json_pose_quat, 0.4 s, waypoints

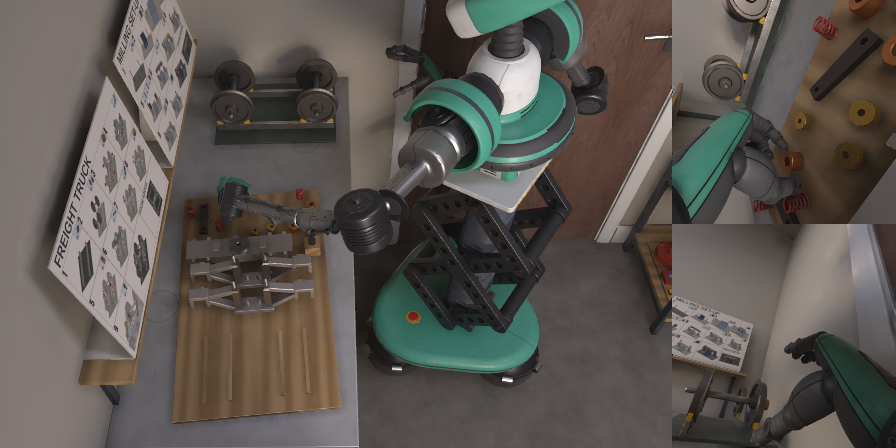R 363 -97 105, 70 69 -15, 29 -9 95, 96, tips 15 -12 123, 21 106 124, 4 106 125, -13 107 122, -28 104 102. L 449 484 32, 37 16 -91, -40 92 0, 22, tips 15 -21 125, 15 -73 126, 6 -44 74, -10 -40 66, -21 -39 59. Base. Camera -365 1139 1299, 37 -48 -79, -80 -60 -1
{"right": {"position": [0.363, -0.097, 0.105], "rotation": [0.169, 0.383, 0.653, 0.631], "gripper": 0.096, "thumb": [0.015, -0.012, 0.123], "index": [0.021, 0.106, 0.124], "middle": [0.004, 0.106, 0.125], "ring": [-0.013, 0.107, 0.122], "little": [-0.028, 0.104, 0.102]}, "left": {"position": [0.449, 0.484, 0.032], "rotation": [0.204, -0.200, 0.957, 0.042], "gripper": 0.022, "thumb": [0.015, -0.021, 0.125], "index": [0.015, -0.073, 0.126], "middle": [0.006, -0.044, 0.074], "ring": [-0.010, -0.040, 0.066], "little": [-0.021, -0.039, 0.059]}, "base": [0.000, 0.000, 0.000]}

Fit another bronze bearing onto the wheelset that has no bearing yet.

{"right": {"rotation": [0.169, 0.384, 0.653, 0.630]}, "left": {"position": [0.449, 0.484, 0.029], "rotation": [0.205, -0.199, 0.957, 0.042], "gripper": 0.017, "thumb": [0.015, -0.027, 0.125], "index": [0.015, -0.068, 0.126]}}
